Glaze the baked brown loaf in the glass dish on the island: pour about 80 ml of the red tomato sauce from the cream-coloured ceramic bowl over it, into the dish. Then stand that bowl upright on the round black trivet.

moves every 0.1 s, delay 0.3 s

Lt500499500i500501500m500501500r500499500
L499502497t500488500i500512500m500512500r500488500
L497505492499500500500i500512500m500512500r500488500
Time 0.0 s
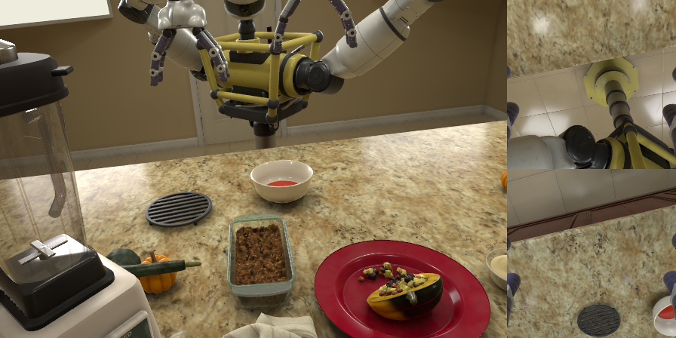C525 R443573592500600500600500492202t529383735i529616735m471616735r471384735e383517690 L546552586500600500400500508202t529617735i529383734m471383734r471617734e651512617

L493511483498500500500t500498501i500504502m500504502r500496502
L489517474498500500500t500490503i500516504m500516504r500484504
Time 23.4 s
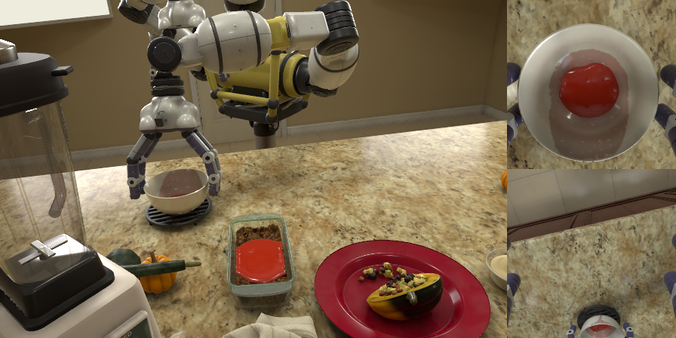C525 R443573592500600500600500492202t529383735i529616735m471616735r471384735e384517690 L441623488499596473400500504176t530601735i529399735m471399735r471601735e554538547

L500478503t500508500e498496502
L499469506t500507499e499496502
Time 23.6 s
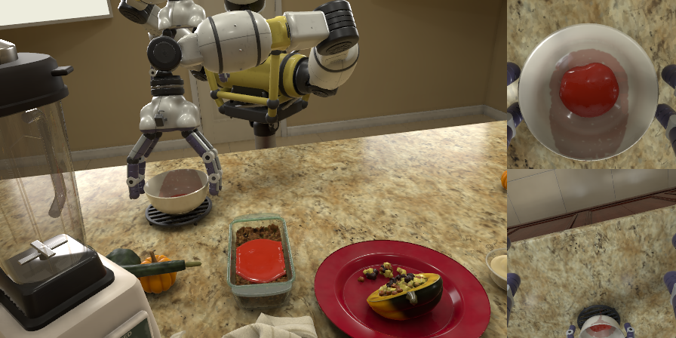C525 R443573592500600500600500492202t529383735i529616735m471616735r471384735e384517690 L441622488499596473400500504198t530609736i529385735m471385735r471615735e554538548

L500462508t500505499e498496502
L500457511e498496502
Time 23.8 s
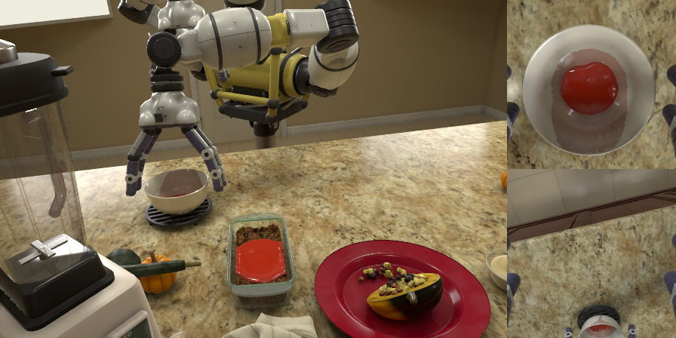C525 R443573592500600500600500492202t529383735i529616735m471616735r471384735e384517690 L441616489498596473400499504202t530614736i529383735m471383735r471617735e555537548

L500455514e495497501
L500457516e496498501
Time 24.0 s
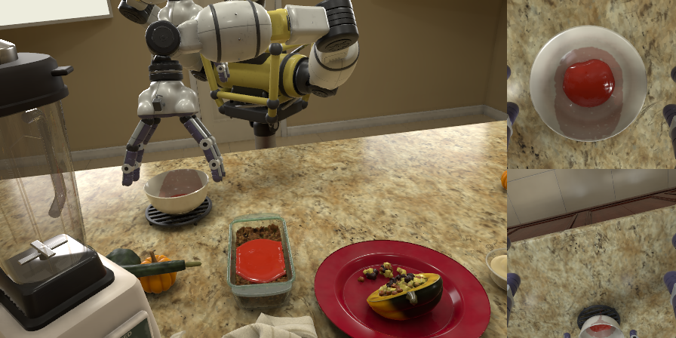C525 R443573592500600500600500492202t529383735i529616735m471616735r471384735e384517690 L441610491498596473400499504202t530617735i529383735m471383735r471617735e555536549

L500462515e492503498
L500471512e492506497
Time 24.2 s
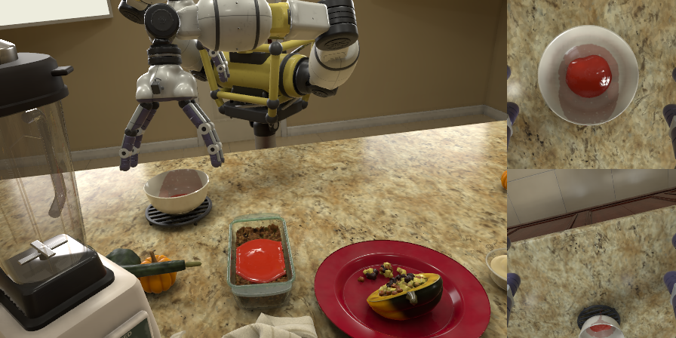C525 R443572592500600500600500492202t529383735i529616735m471616735r471384735e384517690 L441600494498596473400499504202t530617735i529383735m471383735r471617735e555535549

L500483507e492507497
L500493503e493504498
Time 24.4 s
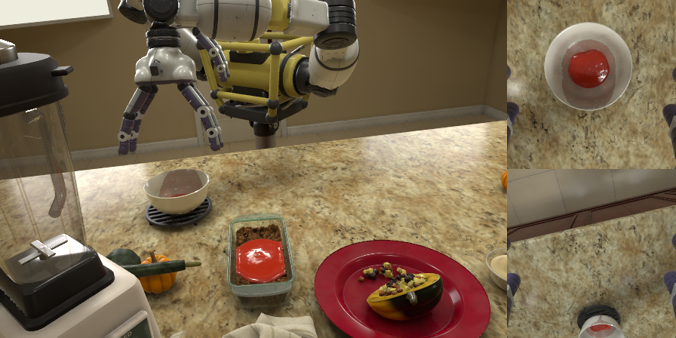C525 R443572592500600500600500492202t529383735i529616735m471616735r471384735e384517690 L441591497497596473400499504202t530617735i529383735m471383735r471617735e555536549

Le494502499
hold
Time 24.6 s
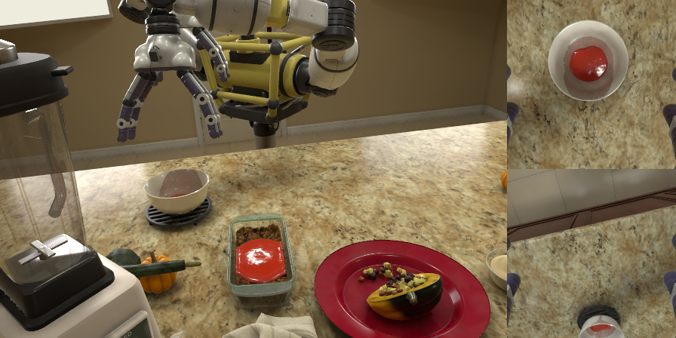C525 R443573592500600500600500492202t529383735i529616735m471616735r471384735e384517690 L441587499498596473400499504202t530617735i529383735m471383735r471617735e554537548

hold
hold
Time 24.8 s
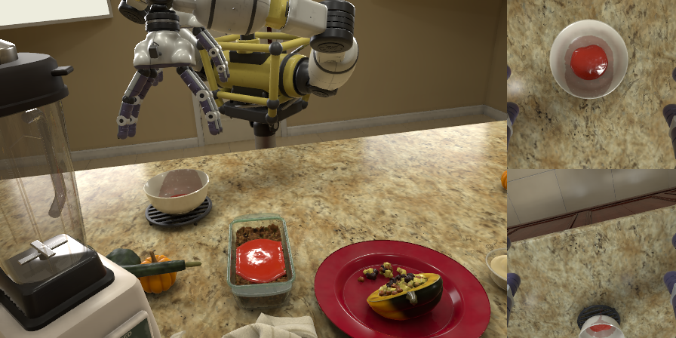C525 R443572592500600500600500492202t529383735i529616735m471616735r471384735e384517690 L442586499498596473400499504202t530617735i529383735m471383735r471617735e553537548

hold
hold
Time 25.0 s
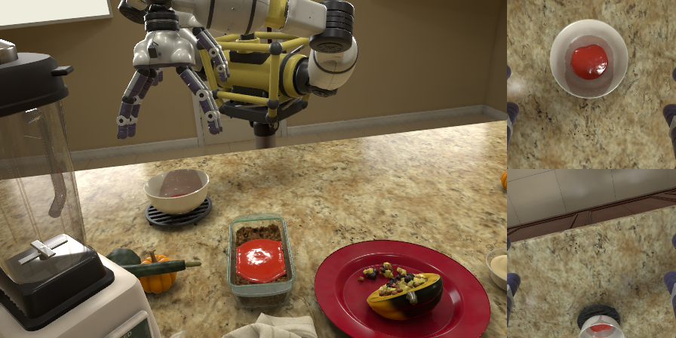C525 R443573592500600500600500492202t529383735i529616735m471616735r471384735e384517690 L441586499498596473400500504202t530617735i529383735m471383735r471617735e553538548

hold
hold
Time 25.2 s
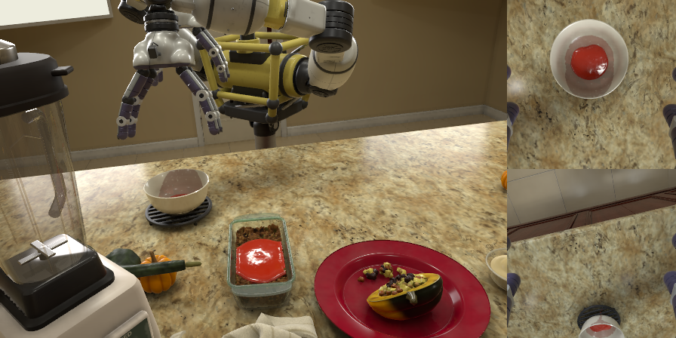C525 R443573592500600500600500492202t529383735i529616735m471616735r471384735e384517690 L441586499499596473400500504202t530617735i529383735m471383735r471617735e553538548

hold
hold
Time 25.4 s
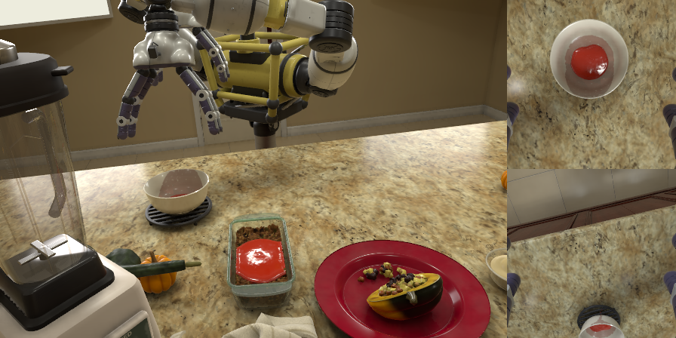C525 R443573592500600500600500492202t529383735i529616735m471616735r471384735e384517690 L441586499499596473400500504202t530617735i529383735m471383735r471617735e553538548

hold
hold
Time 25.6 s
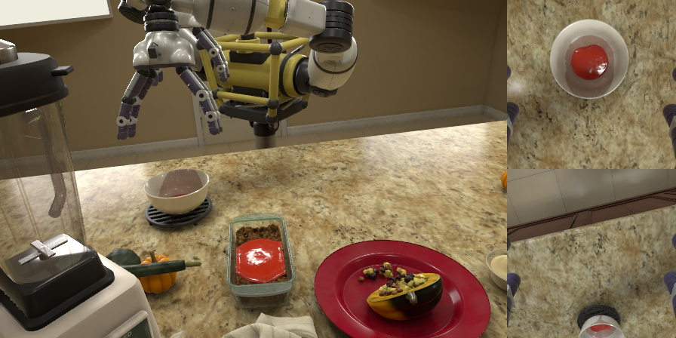C525 R443573592500600500600500492202t529383735i529616735m471616735r471384735e384517690 L441586499499596473400500504202t530617735i529383735m471383735r471617735e553538548

hold
hold
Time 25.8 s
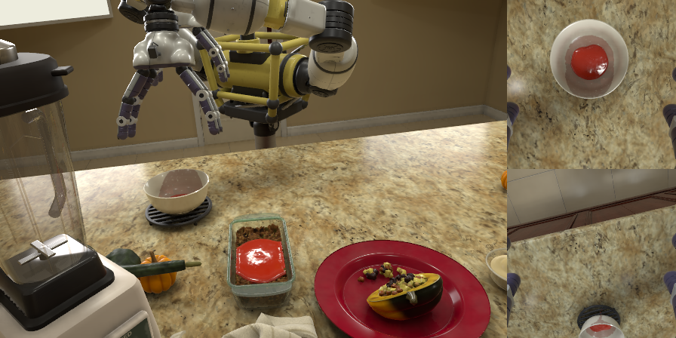C525 R443573592500600500600500492202t529383735i529616735m471616735r471384735e384517690 L441586499499596473400500504202t530617735i529383735m471383735r471617735e553538548

hold
hold
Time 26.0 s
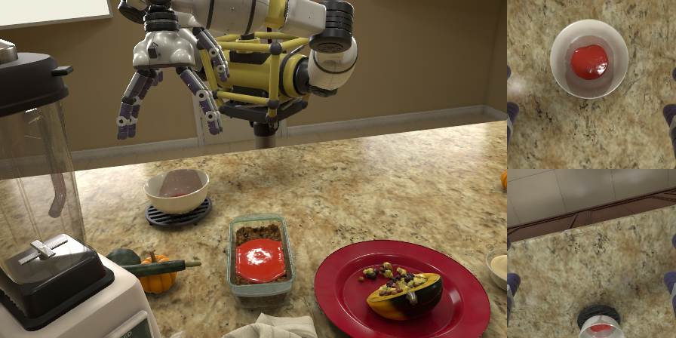C525 R443573592500600500600500492202t529383735i529616735m471616735r471384735e384517690 L441586499499596473400500504202t530617735i529383735m471383735r471617735e553538548

hold
hold
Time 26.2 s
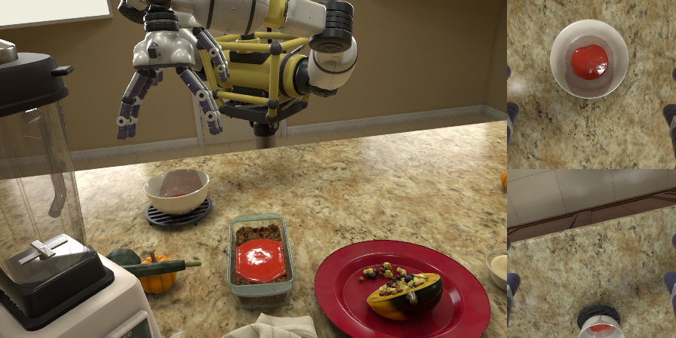C525 R443573592500600500600500492202t529383735i529616735m471616735r471384735e384517690 L441586499499596473400500504202t530617735i529383735m471383735r471617735e553538548

hold
hold
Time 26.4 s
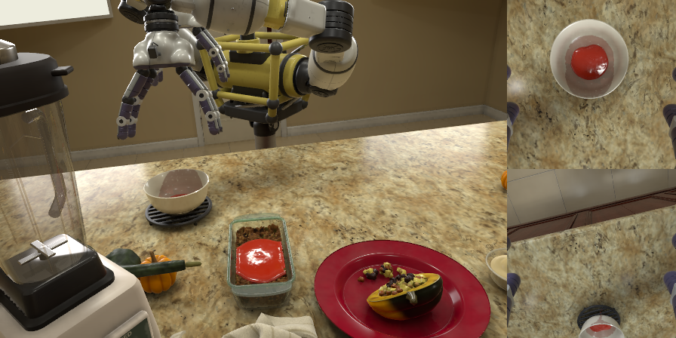C525 R443573592500600500600500492202t529383735i529616735m471616735r471384735e384517690 L441586499499596473400500504202t530617735i529383735m471383735r471617735e553538548

done
